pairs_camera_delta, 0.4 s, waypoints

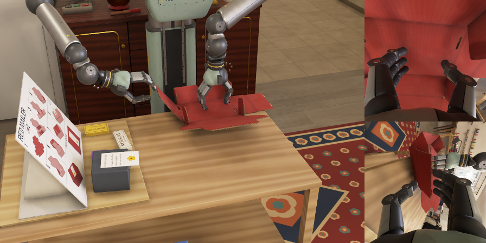R -122 -112 1795, 89 24 39, 39 -84 -37, 32, tips 0 -25 145, 23 24 147, 0 24 147, -23 24 147. L 127 -75 1882, 2 86 51, 97 -14 21, 74, tips 0 44 145, 23 -45 147, 0 -48 147, -23 -45 147. Base. Camera 934, -2 -86 -51

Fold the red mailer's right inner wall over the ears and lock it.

R: position x=+29 y=-44 z=-26 rotation rx=-4.3 ry=-8.6 rz=+15.0 grip=+27 thumb thumb_x=+0 thumb_y=-15 thumb_z=+0 index index_x=+0 index_y=+14 index_z=+0 middle middle_x=+0 middle_y=+15 middle_z=+0 ring ring_x=+0 ring_y=+15 ring_z=+0 | L: position x=+28 y=-69 z=-41 rotation rx=-3.2 ry=-1.5 rz=+6.5 grip=+17 thumb thumb_x=+0 thumb_y=+11 thumb_z=+0 index index_x=+0 index_y=-8 index_z=+0 middle middle_x=+0 middle_y=-6 middle_z=+0 ring ring_x=+0 ring_y=-7 ring_z=+0 | base forward=+1 left=+0 turn_left=+0.0
